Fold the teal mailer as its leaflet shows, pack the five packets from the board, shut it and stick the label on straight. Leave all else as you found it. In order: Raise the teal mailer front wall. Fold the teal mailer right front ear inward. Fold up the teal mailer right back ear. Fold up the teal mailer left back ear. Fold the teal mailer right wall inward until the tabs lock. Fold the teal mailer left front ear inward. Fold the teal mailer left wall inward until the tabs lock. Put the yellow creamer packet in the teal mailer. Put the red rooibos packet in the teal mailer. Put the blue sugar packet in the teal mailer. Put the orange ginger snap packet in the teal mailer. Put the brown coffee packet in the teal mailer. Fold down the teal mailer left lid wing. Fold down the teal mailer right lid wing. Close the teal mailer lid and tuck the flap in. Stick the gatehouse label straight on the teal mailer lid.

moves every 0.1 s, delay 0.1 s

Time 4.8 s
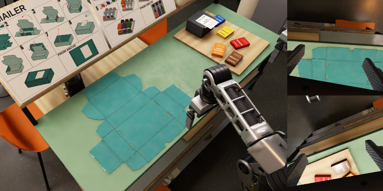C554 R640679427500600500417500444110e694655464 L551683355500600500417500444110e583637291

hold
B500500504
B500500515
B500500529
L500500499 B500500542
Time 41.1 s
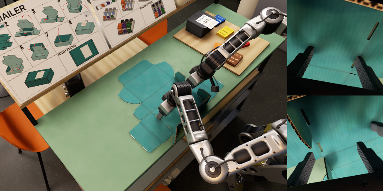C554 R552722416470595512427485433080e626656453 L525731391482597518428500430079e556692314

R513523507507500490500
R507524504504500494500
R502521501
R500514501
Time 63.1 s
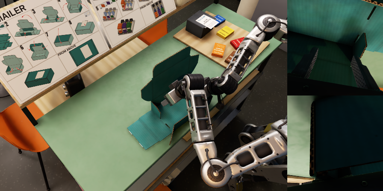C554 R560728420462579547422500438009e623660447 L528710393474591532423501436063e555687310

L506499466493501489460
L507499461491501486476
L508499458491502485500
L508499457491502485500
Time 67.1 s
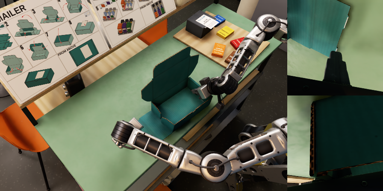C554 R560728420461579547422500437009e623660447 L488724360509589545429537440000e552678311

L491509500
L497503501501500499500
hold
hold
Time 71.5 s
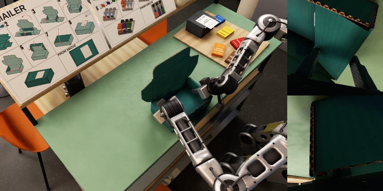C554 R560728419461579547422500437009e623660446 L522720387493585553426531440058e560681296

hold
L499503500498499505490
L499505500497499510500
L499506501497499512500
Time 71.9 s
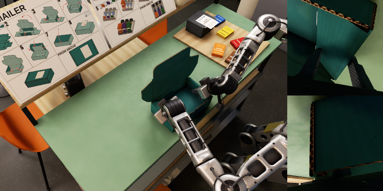C554 R560728419461579547422500437009e623660446 L521721387487585551425526439049e561681295

L500507502497499514500
L499510502497499514500
L499512502498499513500
L499515503500499510500
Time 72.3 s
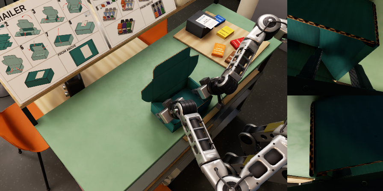C554 R560728419461579547422500437009e623660446 L521723387469582547423507437048e562680293

L499518503500500507500
L499514503
L499507502500500500500
hold
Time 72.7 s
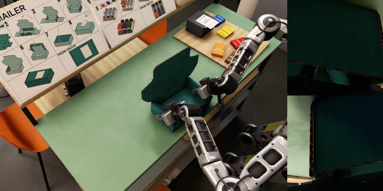C554 R560728419461579547422500437009e623660446 L521728387461579547422500437048e563682293

L500503502
L500503502500500500500
L500506502
L500510502
L500513501
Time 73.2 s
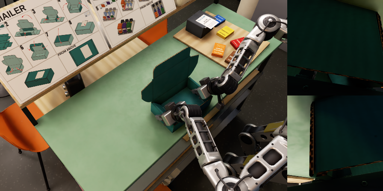C554 R560728419461579547422500437009e623660447 L521728388461579548422499437049e563682293

L500515501
L500515501
hold
hold
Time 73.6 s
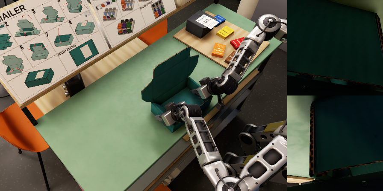C554 R560728419461579547422500437009e623660446 L521729387460579547422498437049e563683293

L498510501502500499490
L495507499502500499490
L495504499503500500490
L493501498503500500490
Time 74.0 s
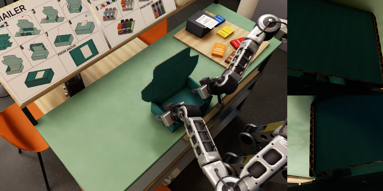C554 R560728419461579547422500437009e623660446 L520729386461580546423498437038e563682293

L493498498503500500490
L493495497502500501490
L494496498502500502490
L495499499501500502490
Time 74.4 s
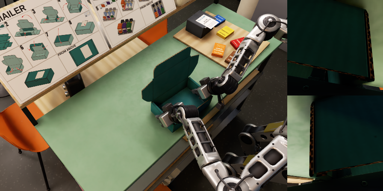C554 R560728419461579547423499437009e623660447 L519727385462580547422501437024e563681292

L495500500501500502490
L496500501501500502490
L497500501501499502490
L498500502501499502492
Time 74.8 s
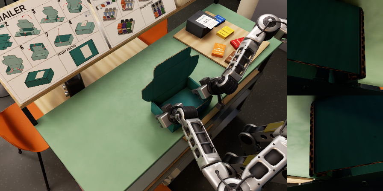C554 R560728419461579547422499437009e623660447 L518727385462580547422501437015e563680291

L499501502501500501493
L499501502501500501493
L500501503501501501495
L500501503501500501497
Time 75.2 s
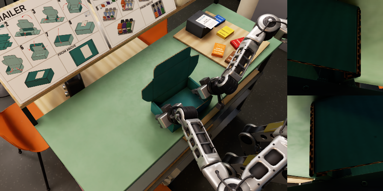C554 R560728419461579547422500437009e623660447 L517727384461579547423500437009e563680291

L501505504
L501509504
L501512504
L501516503
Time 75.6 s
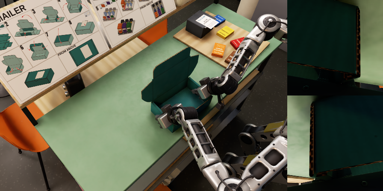C554 R560728419461579547422500437009e623660446 L517728384461579547422499437009e563680291

hold
hold
L501515503
hold
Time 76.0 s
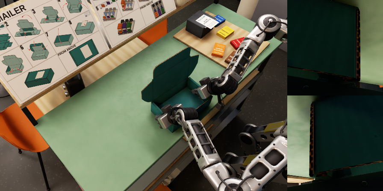C554 R560728419461579547422500437009e623660446 L517728384461579548422499437009e563680291

hold
R503500508 L504503508500499500495
R506491517500498500500 L507492514
R508489528500497501500 L511489523500497500500
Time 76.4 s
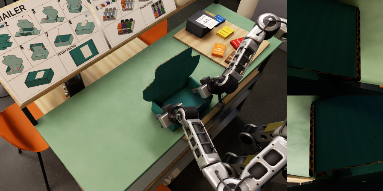C554 R561728422461579547423500437009e623659448 L518728386461579547423499437009e563681292

R512493534500497501500 L516493529500497501500
R514498538500496500500e521490534 L518500532500496501500
R514500538500496500500e523489532 L518501533500496500500
R514500537499497500500e525492531 L518500532500497500500
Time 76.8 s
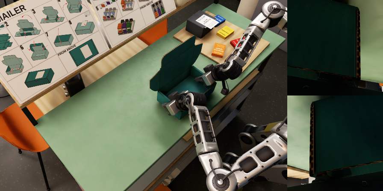C554 R566725437458579545426500432009e631655461 L526725399458579545426499432009e561690302

R514500537499497500500e526495529 L518501532500497500500
R513499538500496500500e527495527 L518500533500496501500
R514500538500497500500e529494525 L519501532500496501500
R514501537499497500500e529495522 L518502532500497500500e500512537
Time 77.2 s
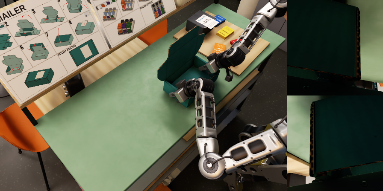C554 R572725454456579542431500428009e642652474 L534725414455579542431499428009e559699319

R512503533499497500500 L517503529500497500500
R508507521 L510507518
R504511508500500500500 L504512507
R500507502 L500509501
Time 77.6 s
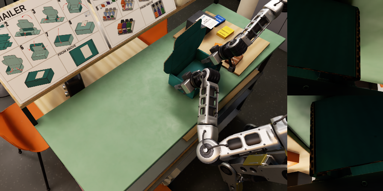C554 R577727466454579540433499426009e653651482 L540727424454579540433499426009e560704333

hold
hold
L500500500500500500500
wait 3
R500502500500500500521 L500500500500500500521
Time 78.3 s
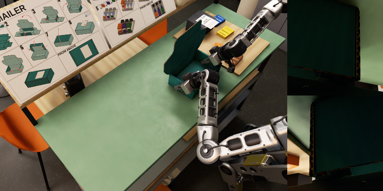C554 R577728466454579540433500426009e653652482 L540728424454579541433499426009e560704333

hold
hold
hold
R500501501
R500490501 L501492499499500499500
